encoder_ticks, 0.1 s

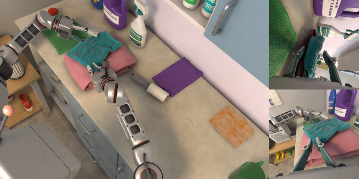R joints 117 -12 -86 61 -90 36 -17, 658 357 105, 20 88 -43, 98 -22 0, 15. L joints 98 62 -66 46 -56 85 -15, 790 529 65, 59 -76 -28, 17 -22 96, 76. Torso joints 133. Camera 275 -239 1050, 41 34 -85, 73 -68 8
3380,1917,1071,2748,1025,2453,1853,15,3167,2752,1300,2572,1414,3012,1872,76,133

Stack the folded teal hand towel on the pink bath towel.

3380,1917,1071,2748,1025,2453,1853,15,3167,2752,1302,2584,1415,3000,1885,76,133
